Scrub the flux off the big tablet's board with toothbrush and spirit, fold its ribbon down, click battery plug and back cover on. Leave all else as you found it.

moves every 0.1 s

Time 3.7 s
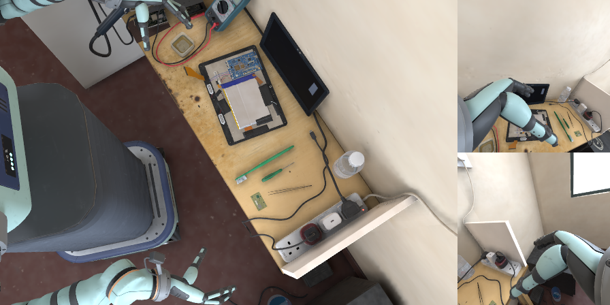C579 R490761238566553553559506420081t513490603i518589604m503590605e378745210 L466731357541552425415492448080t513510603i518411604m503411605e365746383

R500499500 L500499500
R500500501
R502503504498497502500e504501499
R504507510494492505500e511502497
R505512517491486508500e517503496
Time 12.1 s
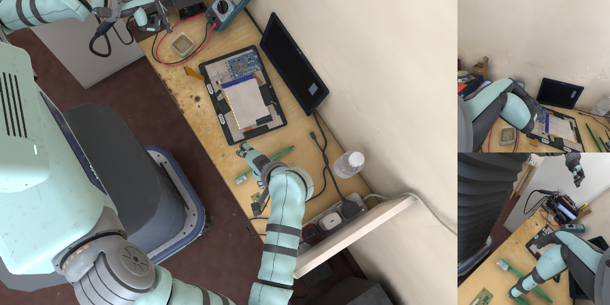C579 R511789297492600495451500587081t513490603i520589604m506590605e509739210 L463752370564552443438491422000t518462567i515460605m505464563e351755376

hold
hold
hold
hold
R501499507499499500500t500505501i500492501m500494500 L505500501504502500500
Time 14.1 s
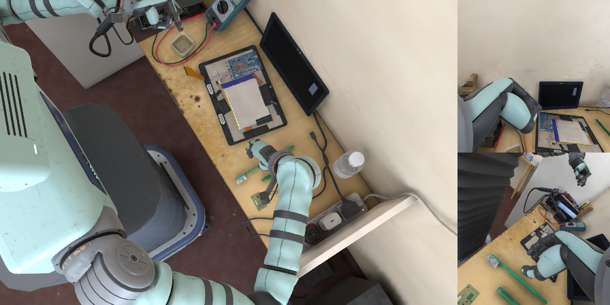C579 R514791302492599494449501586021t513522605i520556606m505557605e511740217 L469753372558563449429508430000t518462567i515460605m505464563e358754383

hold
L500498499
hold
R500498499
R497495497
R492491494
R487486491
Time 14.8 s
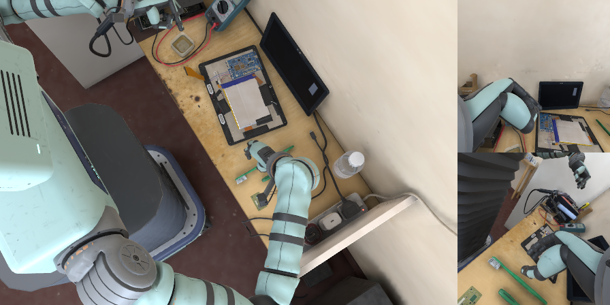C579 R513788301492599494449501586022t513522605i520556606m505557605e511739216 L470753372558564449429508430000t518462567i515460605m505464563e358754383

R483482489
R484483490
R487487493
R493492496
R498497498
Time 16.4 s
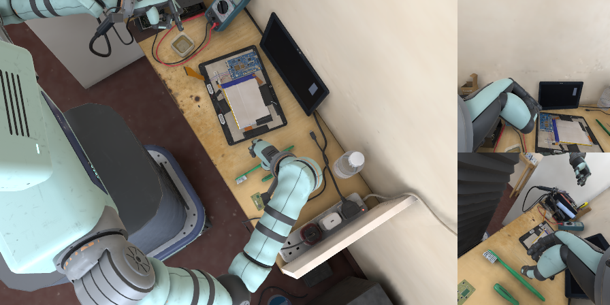C579 R516794303493600496449500586022t513522605i520556606m505557605e494760226 L470753372558564449429508430000t518462567i515460605m505464563e358754383

R499515494498501502500e482514513
Re492505505
R499500499500500500500
hold
hold
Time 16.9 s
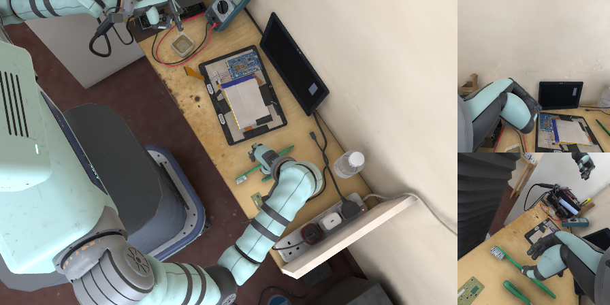C579 R516798301491599495450500587022t513522605i520556606m505557605e489763229 L470753372558564449429508430000t518462567i515460605m505464563e358754383

R502502501
R504505502500500499500
R503509501
R500513500
R498514499
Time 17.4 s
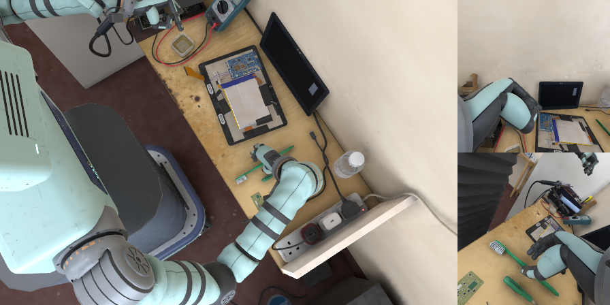C579 R517803302491599495450500587022t513522605i520556606m505557605e488764231 L470753372558564449429508430000t518462567i515460605m505464563e358754383

R498512498
R499508499
R499504499
R499501500
hold
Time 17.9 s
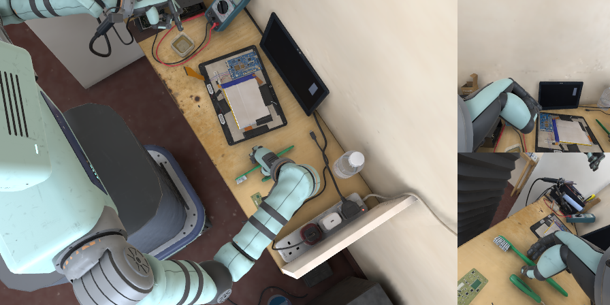C579 R517807302491599495450500587021t513522605i520556606m505556605e487765232 L469753372558564449429508430000t518462567i515460605m505464563e358754383

R500500499
Rt500503500i500496500m500498501
Rt500505500i500494500m500496501
Rt500505500i500494500
Rt500505500i500494500m500495500
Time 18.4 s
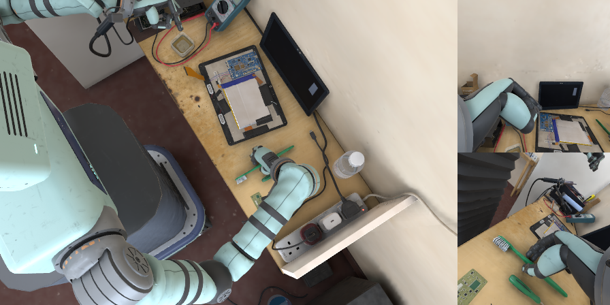C579 R517807302491600495450500587013t513527605i520551606m506553605e487765232 L469753372558563449429508430000t518462567i515460605m505464563e358754383

Rt500505500i500494500m500495500
Rt500505500i500494500m500495500
Rt500505500i500493499m500495500
Rt500500499i500498499m500495500
Rt500503499i500497499m499500500
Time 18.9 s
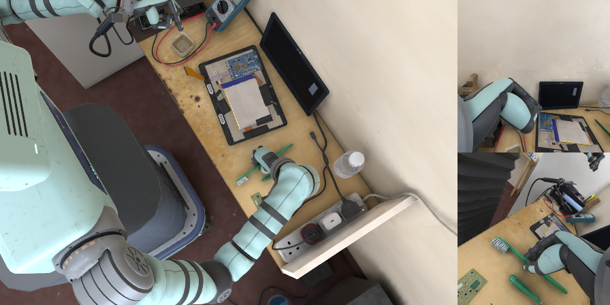C579 R517807302491600495450500587005t513529605i520545606m506547605e487765232 L469753372558564449429508430000t518462567i515460605m505464563e358754383

Rt501510497i499495498m499498499
Rt502517495i498492498m499496498
Rt502519493i497490496m500494497
hold
Rm500493497
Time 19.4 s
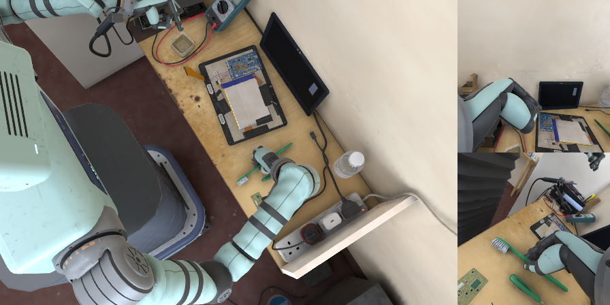C579 R517807302491600495450500587002t512531605i520545606m506548604e487765232 L470753372558564449429508430000t518462567i515460605m505464563e358754383

hold
hold
R499496499
R499490499
R498482503502501500500
R497477508504501499500e500500501
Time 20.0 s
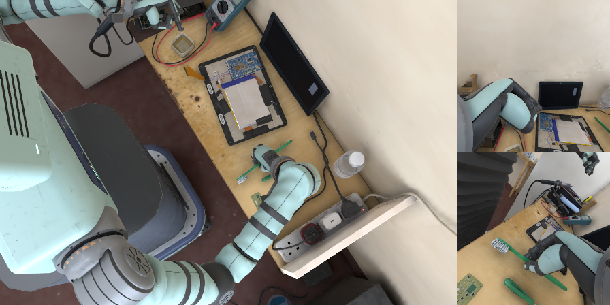C579 R517802303492600497451499587002t512532605i520545606m506548605e487764231 L470753372558564449429508430000t518462567i515460605m505464563e358754383

R494474519509502497500e494505507
R491473531514504495500
R489473539518505494500
R487472543520506493500
R487473543520506493500e483507514
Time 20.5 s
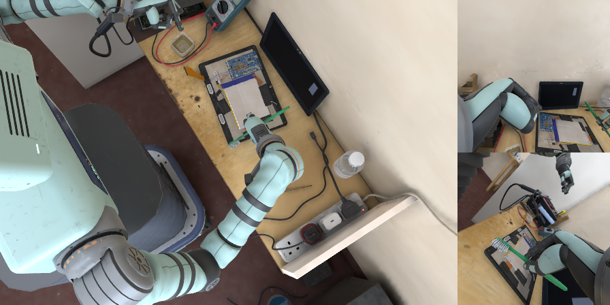C579 R512787324503596527457477587002t512532605i520545606m506548605e480769237 L470753372558564449429508430000t518462567i515460605m505464563e358754383

R488476540519506494500e493502507
R493485524512503496500e498500502
R497494506
R499498499501500500500
hold
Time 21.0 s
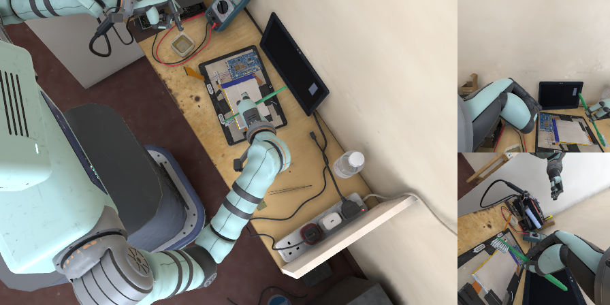C579 R509782333509591540459467585002t512532605i520545606m506548605e478769239 L470753372558564449429508430000t518462567i515460605m505464563e358754383

R500499499
hold
R495496510504501499500e501500502
R487491529509503497500t504517493e502499506
R481491542511504495500e504498512
R477496546510503495500e505497516
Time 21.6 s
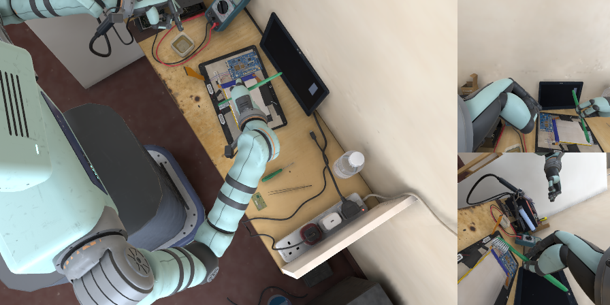C579 R505780345514586548461460583002t513532604i520545606m506548605e479769242 L470753372558564449429508430000t518462567i515460605m505464563e358754383

R474500547509502496500e505496520
R474501547508502497500e505494524
R472503545508503497500e502494526
R470506543510503496500e492497527
R468508540512503496500
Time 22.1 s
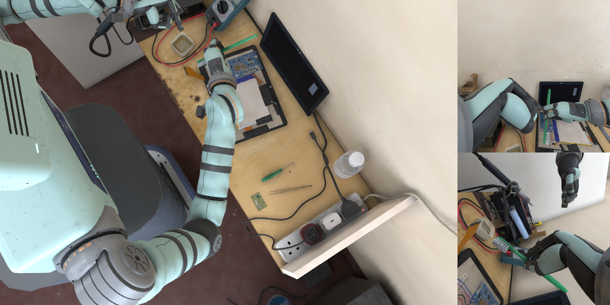C579 R491782371523576561462450577002t513532604i520545606m506548605e479766256 L470753372558564449429508430000t518462567i515460605m505464563e358754383

R466511536513504496500
R469511528511504497500
R477508519508502498500e489498516
R487504510505501499500e499497509
hold
